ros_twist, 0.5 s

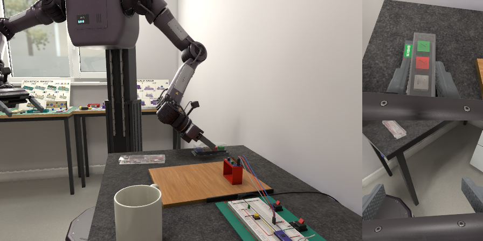R 357 -150 918, 13 84 -53, 99 -17 -1, 110. L 163 525 788, -39 68 -62, 86 50 0, 34. Base. Camera 1081 678 1052, -94 -28 -18, -28 96 0

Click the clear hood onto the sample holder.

right_twist: {linear: {x: 0.000, y: -0.002, z: 0.000}, angular: {x: 0.00, y: 0.00, z: 0.00}}
right_gripper: {position: 0.110}
left_twist: {linear: {x: 0.000, y: -0.001, z: -0.021}, angular: {x: 0.00, y: 0.00, z: 0.00}}
left_gripper: {position: 0.000}
cmd_vel: {linear: {x: 0.000, y: 0.000}, angular: {z: 0.000}}
